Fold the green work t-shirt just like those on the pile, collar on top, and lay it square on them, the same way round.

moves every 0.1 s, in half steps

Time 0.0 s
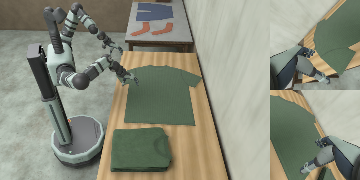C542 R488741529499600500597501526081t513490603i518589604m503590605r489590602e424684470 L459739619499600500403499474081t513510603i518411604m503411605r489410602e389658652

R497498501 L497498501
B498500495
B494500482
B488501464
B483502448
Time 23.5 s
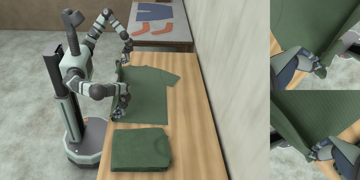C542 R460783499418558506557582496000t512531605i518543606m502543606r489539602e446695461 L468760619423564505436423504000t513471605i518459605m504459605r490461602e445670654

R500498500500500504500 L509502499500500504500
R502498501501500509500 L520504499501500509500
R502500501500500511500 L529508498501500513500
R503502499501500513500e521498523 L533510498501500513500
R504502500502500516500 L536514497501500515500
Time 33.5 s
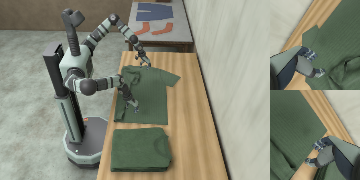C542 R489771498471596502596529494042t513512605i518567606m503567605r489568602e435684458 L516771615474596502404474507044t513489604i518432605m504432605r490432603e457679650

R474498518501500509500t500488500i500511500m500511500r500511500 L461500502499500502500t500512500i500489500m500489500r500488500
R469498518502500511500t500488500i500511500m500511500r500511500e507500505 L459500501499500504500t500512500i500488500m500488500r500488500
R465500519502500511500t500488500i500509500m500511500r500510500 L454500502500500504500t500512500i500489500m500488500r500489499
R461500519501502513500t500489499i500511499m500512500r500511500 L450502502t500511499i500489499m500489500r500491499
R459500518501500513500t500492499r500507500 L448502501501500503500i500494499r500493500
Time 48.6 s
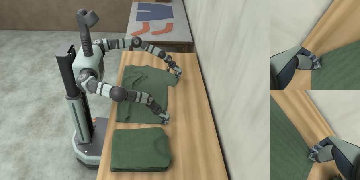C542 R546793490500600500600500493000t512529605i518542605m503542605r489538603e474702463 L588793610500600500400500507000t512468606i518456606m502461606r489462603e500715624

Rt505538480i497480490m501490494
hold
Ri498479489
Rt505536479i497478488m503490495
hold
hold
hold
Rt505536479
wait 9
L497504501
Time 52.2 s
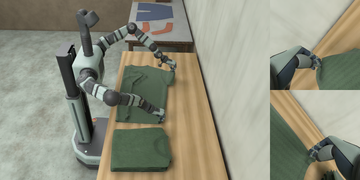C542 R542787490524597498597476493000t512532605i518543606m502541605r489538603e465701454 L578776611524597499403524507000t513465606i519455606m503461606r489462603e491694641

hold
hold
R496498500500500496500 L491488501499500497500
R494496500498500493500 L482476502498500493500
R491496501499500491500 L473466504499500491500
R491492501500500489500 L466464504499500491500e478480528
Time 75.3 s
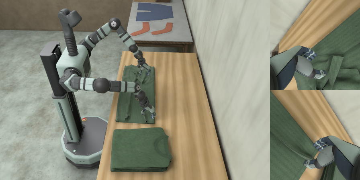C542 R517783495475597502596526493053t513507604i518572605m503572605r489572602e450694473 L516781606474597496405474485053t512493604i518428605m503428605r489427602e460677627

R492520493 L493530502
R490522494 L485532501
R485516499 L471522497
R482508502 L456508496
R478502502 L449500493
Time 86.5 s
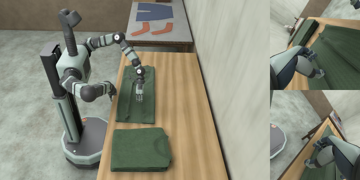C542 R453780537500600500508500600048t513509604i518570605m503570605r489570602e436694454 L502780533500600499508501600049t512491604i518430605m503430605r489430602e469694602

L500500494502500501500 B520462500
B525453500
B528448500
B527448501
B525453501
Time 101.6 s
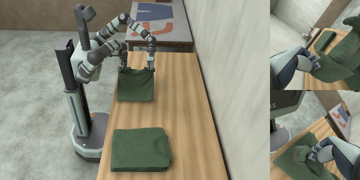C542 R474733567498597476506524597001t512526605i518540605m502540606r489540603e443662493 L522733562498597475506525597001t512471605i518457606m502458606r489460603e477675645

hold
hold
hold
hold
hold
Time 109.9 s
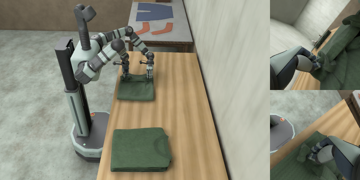C542 R475783600497588453506547588001t512526605i518540605m502540606r489539602e469679551 L524783597496583444506556583001t512470605i518457606m502457606r489460603e483715672

R496508499506500500500 L500510500507500498500
R498510499509500499500 L500512500509500499500
R498510499509500499500 L500510500509500499500
R496506500507500498500 L498506499507500498500
hold
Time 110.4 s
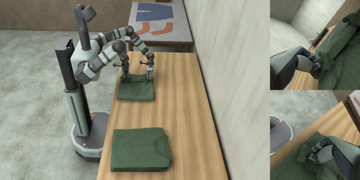C542 R474785601497591459506541591001t512526605i518540605m502540606r489539603e471681549 L525786597496586450506551586001t512470605i518457606m502457606r489460603e484714670

hold
hold
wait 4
Rt505537482 Lt505464481
Rt504529488i498487493m502495496r500503500 Lt504473488i498515493m502506495r500497500
Rt502510497i500505500m500507499r500512501 Lt501492496i499499498m501495498r500491500
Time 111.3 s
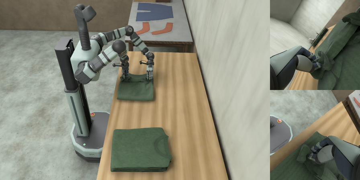C542 R474785601497591459507541591002t512527605i518541605m503541606r489541603e471680549 L525786597496587450506550586002t512470605i518456606m503456606r489458603e484713670

Rt501497499i500515500m500517501r500513500 Lt500506500i499488500m501490499r500485499
Rt500494500i499515500m500514499r500513499 Lt500509500i499486500m500488499
Rt500492500i499513499m500512499r501509499 Lt500511501i500488499m501489500r501492499
Ri500506500m500504499 Lt500509500i500495499m500494500r500495500
Rt500499500i500501500m500501500 Lt500504500i500500499m500499500
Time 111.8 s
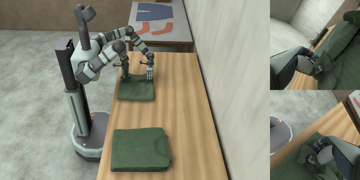C542 R474785601497591459507541591024t512522604i517558605m503558605r490556602e471680549 L525786597496587450506550586025t513479605i517442605m504442605r490444602e484714670

Rm500499500 Lt500501500
Lt500498500
Lt500494499r500503500
L498498499t501489498i500503499m500502499r500504500
Lt501486497i500505499m500503499
hold
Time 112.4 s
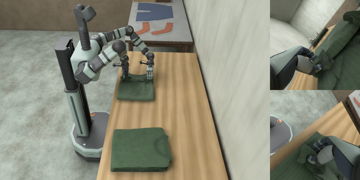C542 R474785601497591459507541591023t512522604i517557605m503557605r490557602e471680549 L525786597496587450506550586014t513471603i517445604m503445604r489446602e484714670

Lt500495499r500502500
Lt499500500i500501500r500503500
R499498497t500498500i500502500m500502500r500502500 Lt499502501i500500501
R499492497504500500500t500494500i500505500m500505500r500506500 L497492497504500500500t499507502i500496501m500496501r500497500
R498484499509500499500t500491500i500509500m500508500r500509500 L497486497511500498500t499517502i500487501m500487501r500490501
R498480499513500499500t500489500i500511500m500510500r500511500 L497480497518500498500t500524501i500481500m500481501r500479500
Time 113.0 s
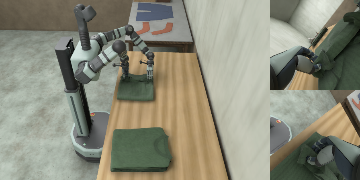C542 R474784601498592462507538592032t512517604i518562605m503562605r490562602e472680547 L525785597497588453506547588021t513475604i517442605m503442605r489445603e484710669

R496476499515500499500t500489500i500511500m500511500r500511500 L497478497522500498500t500521500i500484500m500484500e497456490
R497476497518500498500t500490500i500509500m500510500r500509500 L497476497524500499500r501488499e498452484
R498478495520500499500m500506500 L498476495527500497500r500494499
R501480492524500499500 L497476492531500497500
R502482490527500497500 L495478490533500498500
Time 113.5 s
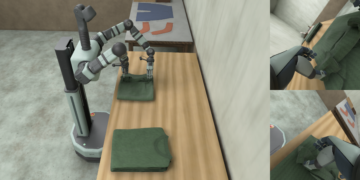C542 R474779601498597476507524597056t512505604i518574605m503574605r490574602e473678535 L525780598498596472507528596057t513495604i517426605m503426605r489426602e483696663

R503482486527500497500 L492480486533500498500
R506484483527500497500 L491482484534500496500
R507486481527500497500 L490484481534500496500
R508488479525500497500 L488486480533500498500
R509490478522500498500e506532429 L488488480530500499500
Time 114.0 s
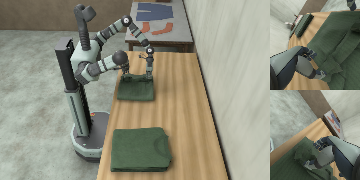C542 R477775598501600502507497600057t512504604i518574605m503574605r490575602e475682518 L523775595501600505507495600057t513495604i517426605m503426605r489425602e481682649

R510494480522500500500 L488490480527500497500
R509496482518500498500 L490492481522500498500
R506498483514500497500 L491494486518500498500
R502498490509500499500 L494498493511500498500
L496498499
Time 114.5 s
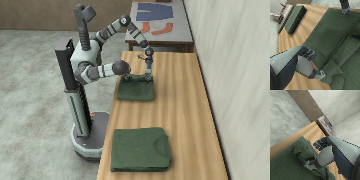C542 R479774594502598517507482598057t512504604i518574605m503574605r490575602e475688505 L521774591502597524507476597057t513495604i517426605m503426605r489425602e479676637

R499500502
hold
hold
hold
R497500501
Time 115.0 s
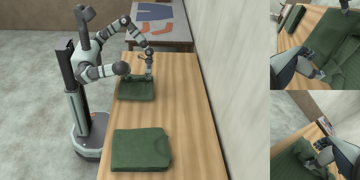C542 R479774594501598517507482598057t512504604i518574605m503574605r490575602e475689505 L521774591502597524507476597057t513495604i517426605m503426605r489425602e479676636

R497500503
hold
R497498501
hold
hold
R494494493493500502500t500498500i500502500m500503500r500502500 L498500499502500501500t500502500i500497500m500498500r500498500
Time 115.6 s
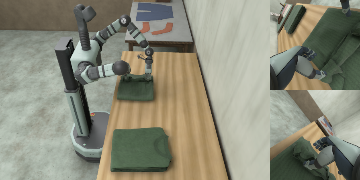C542 R479774594501599517507483598057t512504604i518574605m503574605r490575602e475689505 L521774591502597524507476597057t513496604i517426605m503426605r489425602e479676636

R492488486485500501500t500494500i500506500m500506500r500506500 L497500501504500500500t500506500i500494500m500494500r500494500
R491484479476500501500t500491500i500509500m500509500r500509500 L497502503507500498500t500509500i500491500m500491500r500491500
R488484476471500502500t501489500i500510500m500511500r500509500 L496502505509500499500t500511500i500490500m500489500r500489500
R487488472469500503500t501490499m500510500r500510500 L496502505511500500500t500510499m500490500r500490500
R489492468469500503500i500506499 L498502506511500500500i500494499
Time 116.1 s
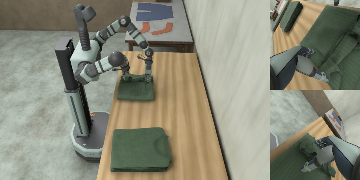C542 R477770587499600494507506600081t513491604i518586605m503588605r490588602e470677511 L521774593502595531507468595081t512509604i518413605m503412605r489412602e479675633

R490498466469500503500 L499504504511500500500
R490502464469500503500 L497504503511500498500
R492506465471500502500 L496504505510500497500
R493510467474500501500 L496502505509500499500
R494514472478500502500 L497502503508500501500
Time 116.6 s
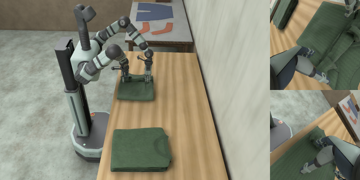C542 R475772577498595468507532595081t513489603i518589604m503589605r490590602e466670519 L521775594503592540507460591081t512510603i518412604m503411605r489410602e478675628

R494512476482500502500 L497500501506500500500
R497506486 L497500501
hold
L497500501501500498500
hold
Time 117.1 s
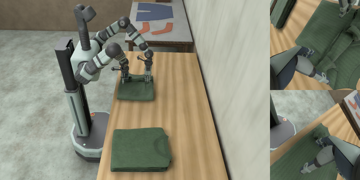C542 R475773574497593463507537593081t513489603i518589604m503589605r490590602e466669521 L521776594503591542507458590081t512510603i518412604m503411605r489410602e478675627

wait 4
L497498501
hold
hold
hold
R496508499 L500506500
R497518497 L498514499
R498526495 L497520501
R500526496 L497520503
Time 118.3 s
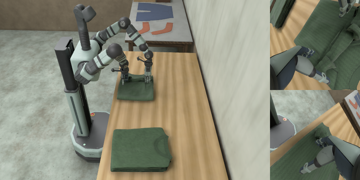C542 R475776574497593463507537593081t513489603i518589604m503589605r490590602e467671522 L521778594503591542506458590081t512510603i518412604m503411605r489410602e479676626

R499526497 L499518502
R498522499 L499514504
R496520499 L497510507
R497516501 L497506514
R499512513 L500504522
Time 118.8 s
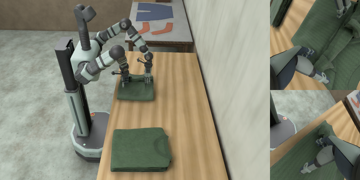C542 R474782574497593463507537593081t513489603i518589604m503589605r490590602e471674524 L521782596503591542507458590081t512510603i518412604m503411605r489410602e480678626

R500506523 L502502529
R500502532e510512523 L501500530
R502502535e510512525 L501500530
R500502532e507510526 L500500528
R500500532e503508525 L500500528
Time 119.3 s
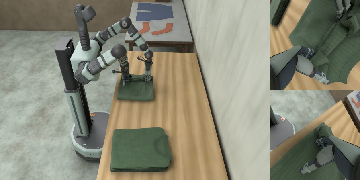C542 R475784581497593463507537593081t513489603i518589604m503589605r490590602e473677530 L521783604503591542506458591081t512510603i518412604m503411605r489410602e480677631

R500498532 L500498528
R501498530 L500498528
R499500530 L501498526
R498500527 L500500523
R501498526 L500500522
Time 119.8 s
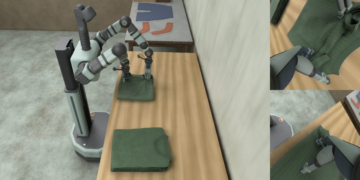C542 R476784589497593463507537593081t513489603i518589604m503589605r490590602e473678537 L522783611503591542507458591081t512510603i518412604m503410605r489410602e480677634

R501498526 L500498522
R500500523 L499498519
R499500519 L500498517
R500498517 L501498515
R499498515 L499498513
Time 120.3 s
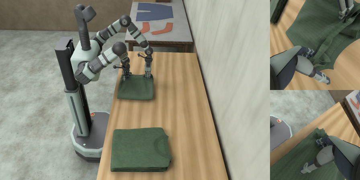C542 R476784595497593463507537593081t513489603i518589604m503589605r490590602e472679542 L522783616503591542506458591081t512510603i518412604m503410605r489410602e479677637

R499500508
hold
Rm501501500
hold
hold
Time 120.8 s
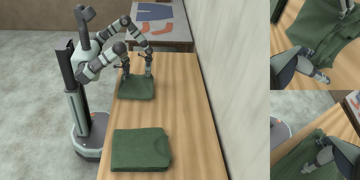C542 R476784597497593463507537593081t513489603i518589604m504589605r490590602e472679543 L522783617503591542507458590081t512510603i518412604m503411605r489410602e479677637

hold
hold
hold
hold
hold
Rm500501499
hold
hold
Rm499502500
hold
hold
hold
hold
Rm500500501
hold
hold
Rm501500500
Rm501500499
hold
hold
hold
hold
Rm500501500
hold
hold
hold
hold
Rm499501500
hold
hold
hold
hold
hold
hold
Rm501500500
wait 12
Rm499500500
hold
hold
hold
Rm500501500
hold
R497498497 L499498497
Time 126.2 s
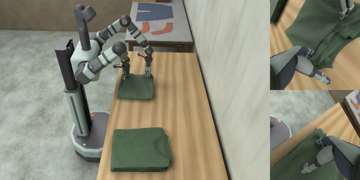C542 R476784597497593463507537593081t513489603i518589604m503590605r490590602e472679543 L522783617503591542506458590081t512510603i518412604m503411605r489410602e479677637

R497498490m501501500 L497498490
R498500484 L495500485
R497500480m501500500 L496500481
R497498480 L497498480
R496498481 L497496480
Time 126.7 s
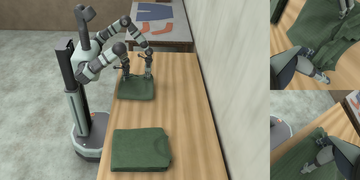C542 R476784593497593463507537593081t513489603i518589604m504590605r490590602e472679540 L522783613503591542507458590081t512510603i518412604m503411605r489410602e480677636

R498496484 L496494483
R496490488 L496490488
R497484490 L497484490e499498504
R498482493 L497482492
R498486495 L497486497
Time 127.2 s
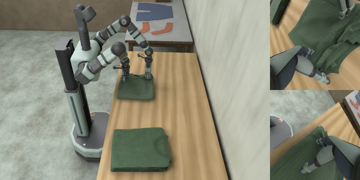C542 R476782590497593463507537593081t513489603i518589604m504590605r490590602e471676537 L522781610503591542506458590081t512510603i518412604m503411605r489410602e479676635

L497492497
hold
R498498499
hold
R498496499 L498496499
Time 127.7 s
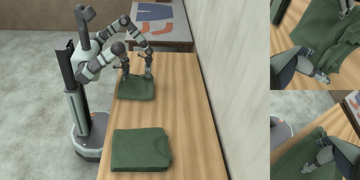C542 R476780590497593463507537593081t513489603i518589604m504590605r490590602e471676536 L522779610503591542506458590081t512510603i518412604m503411605r489410602e478675635

R498488499e505494498 L498488499e504492500
R498474499e505480498 L498474499e504478500
R498462499e503466499 L498460499e503466499
R496452499e499458497 L498450499e500460500
R496446499e497452497 L498446499e498456499
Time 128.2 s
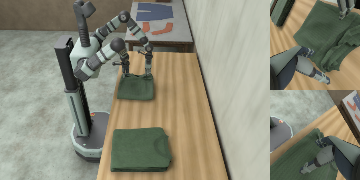C542 R476773590497593463507537593081t513489603i518589604m504590605r490590602e471669536 L522772610503591542506458590081t512510603i518412604m503411605r489410602e478668635

R498450499e498456499 L496452499e501458498
R498456499e502460501 L496458500e503462499
R498460499e504462501 L498458499e504464500
R498456499e502460501 L498454499e503460499
R498458499e502460501 L498456499e503462499
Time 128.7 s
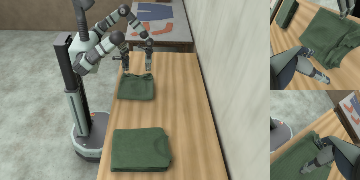C542 R476759590497593463507537593081t513489603i518589604m504590605r490590602e471657536 L522758610503591542506458590081t512510603i518412604m503411605r489410602e478656635

R498458499e503460499 L496458499e503462499
R496458499e503460499 L496458499e504462500
R498456499e503460499 L498456499e504462500
R499460497e504462501 L498460499e505464498
R499472497e507470505 L498472499e510470497
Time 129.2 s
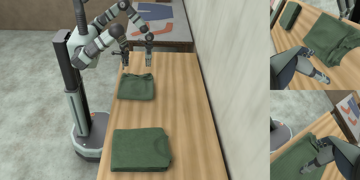C542 R476749590497593463507537593081t513489603i518589604m504590605r490590602e471646536 L522748610503591542506458590081t512510603i518412604m503410605r489410602e478645635

R496486499e507486505 L498486499
hold
hold
hold
hold
hold
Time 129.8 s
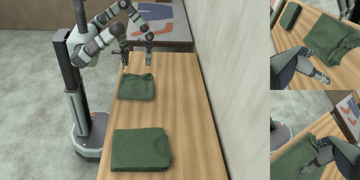C542 R476748590497593463507537593081t513489603i518589604m504590605r490590602e471643536 L522747610503591542507458590081t512510603i518412604m503410605r489410602e478643635

R498498499 B500500494
B501500482
B502501466
B502501452
B503501440
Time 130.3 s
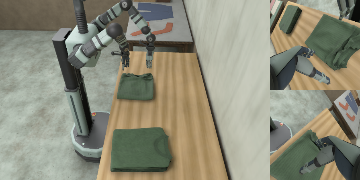C542 R477748583494593463515537592081t513489603i518589604m504590605r490590602e468643530 L525747600507591541514458590081t512510603i518412604m503411605r489410602e483643628

B503501433
B504501428
B503501426
B503501428
B503501434
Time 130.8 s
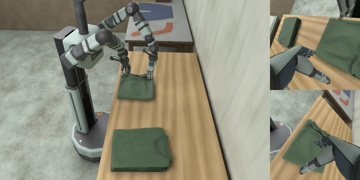C542 R476748563485593466538537585081t513489603i518589604m504590605r490590602e454643514 L527747566517591538537458583081t512510603i518412604m503411605r489410602e494643605

B503501444
B502501457
B501501471
B501500486
hold
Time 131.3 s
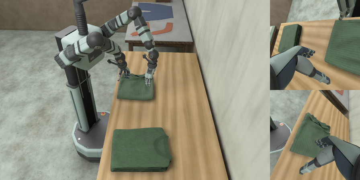C542 R474748553480593469549537579081t513489603i518589604m504590605r490590602e444643507 L524747549523591536548458577081t512510603i518412604m503410605r489410602e497642591

hold
hold
hold
R496500499500506500500t500501500i500499500m499499500r500499500 L496500499501498498500t500499500i500501500m500501500r501501500
R495500496499514502500t500504501i500496501m499495500r500496500 L497502497503496499500t500496501i500504501m500505500r501505500
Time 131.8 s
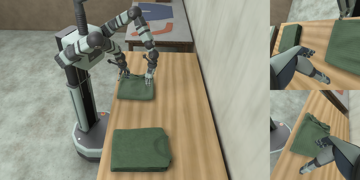C542 R474748553480593469550537578081t513489603i518589604m504590605r490590602e445643507 L524747549523591536548458577081t512510603i518412605m503411605r489410602e497643591

R495500496499518504500t500508501i500493501m500492500r500493500 L498504495503496499500t500493501i500507501m500508500r500508500
R495502496499518504500t500510501i500491501m500490500r500490500 L498504495503496499500t500490501i500508500m500510500r500510500
R495502496497520503500t499507500i500489500m500489500r500489500 L498504495503494499500t500493501i500506499m500511500r500510500
R493502495497522503500t499505500i500496500m500495500r500496500 L498504493505494498500t500495500m500505500r500505500
R493502497497524503500t500505500i500496500m500495500r500496500 L498504493505494498500t500496500i500498499m500504500r500504500
